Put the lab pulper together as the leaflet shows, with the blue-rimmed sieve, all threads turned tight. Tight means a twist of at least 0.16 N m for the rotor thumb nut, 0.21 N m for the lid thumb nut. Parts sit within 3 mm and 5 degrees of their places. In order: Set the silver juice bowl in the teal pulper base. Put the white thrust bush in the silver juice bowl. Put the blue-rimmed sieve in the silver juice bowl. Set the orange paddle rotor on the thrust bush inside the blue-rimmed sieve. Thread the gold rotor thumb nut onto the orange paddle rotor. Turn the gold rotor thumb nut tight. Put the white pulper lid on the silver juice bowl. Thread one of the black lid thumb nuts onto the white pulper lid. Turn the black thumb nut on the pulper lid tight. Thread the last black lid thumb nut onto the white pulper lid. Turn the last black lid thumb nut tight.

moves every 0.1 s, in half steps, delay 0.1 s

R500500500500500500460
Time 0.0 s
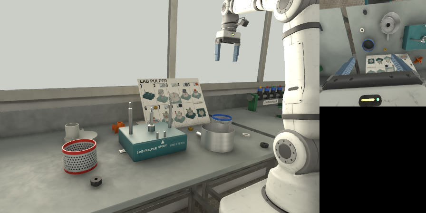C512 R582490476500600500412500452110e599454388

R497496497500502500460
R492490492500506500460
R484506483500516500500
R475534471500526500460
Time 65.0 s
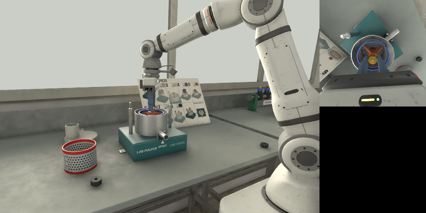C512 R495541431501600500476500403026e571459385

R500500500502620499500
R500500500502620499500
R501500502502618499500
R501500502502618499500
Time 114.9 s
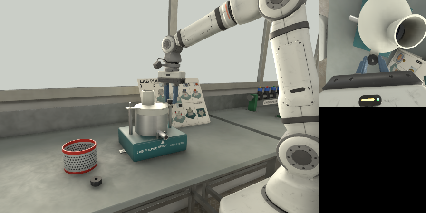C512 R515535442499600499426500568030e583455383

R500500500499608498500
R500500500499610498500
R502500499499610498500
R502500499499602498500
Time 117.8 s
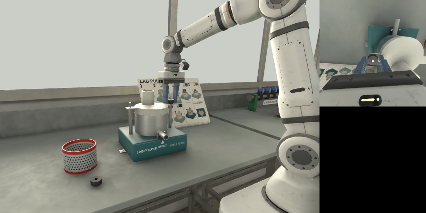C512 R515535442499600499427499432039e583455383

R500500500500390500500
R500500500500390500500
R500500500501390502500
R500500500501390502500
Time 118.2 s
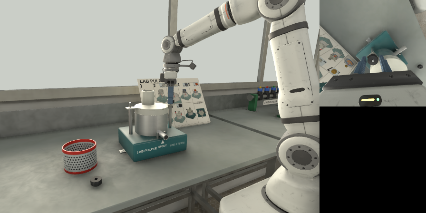C512 R515535442500600499500499400039e583455384

R502498499500390500500
R500500500500390500500
R500500500500392500500
R500500500500398500500
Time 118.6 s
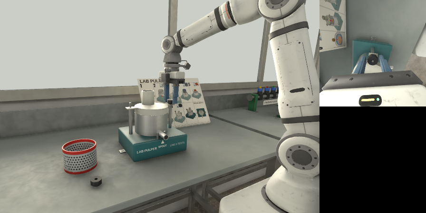C512 R515535442500600499574500433039e583455384

R500500500500436500500
R500500500501478502500
hold
R500498500500500500500
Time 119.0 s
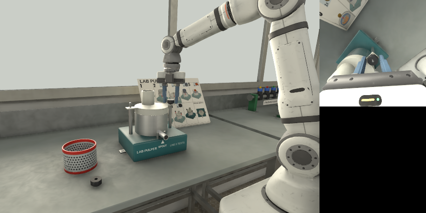C512 R515535442500600500597500475039e583455383

hold
R500500500
R502500499500500500486
hold
hold
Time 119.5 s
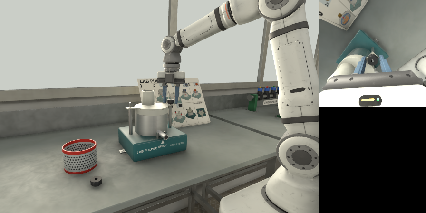C512 R515535442500600500597500475039e583455383

hold
hold
hold
R500500500500508500492
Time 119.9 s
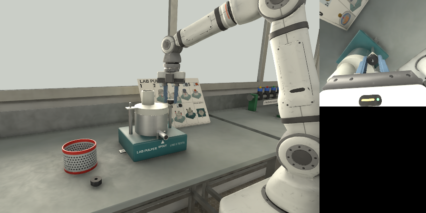C512 R515535442500600500597500475031e583455383

R500500500500546500500
R500500500500588500500
R500500500499606498500
R500500500499608498500
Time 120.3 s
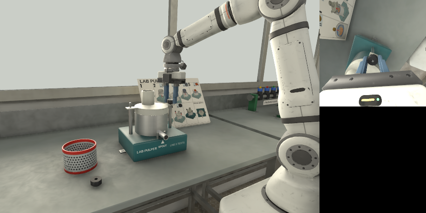C512 R515535442500600500577500436031e583455383

R500500500499610498500
R500500500499610498500
R500500500499610498500
R500500500497610499500
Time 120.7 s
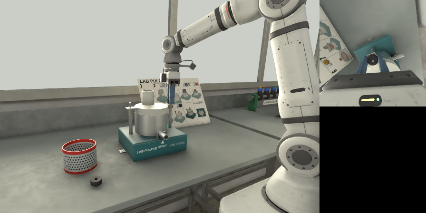C512 R515535442499600500506500400031e583455383

R500500500497610499500
R500500500500610500500
R500500500500610500500
R500500500500610500500
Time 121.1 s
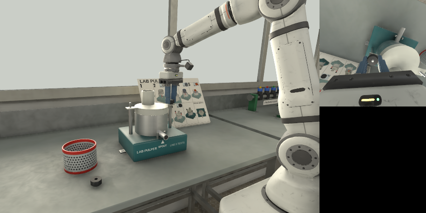C512 R515535442500600500431499428031e583455383

R500500500500610500500
R500500500499610498500
R500500500499610498500
R500500500499610498500
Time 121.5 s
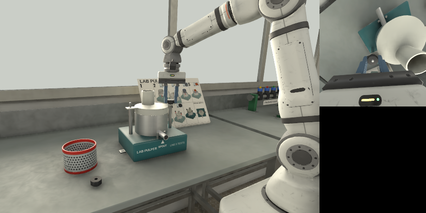C512 R515535442499600500400499502031e583455383

R500500500499608498500
R500500500499608498500
R500500500499610498500
R500500500499610498500
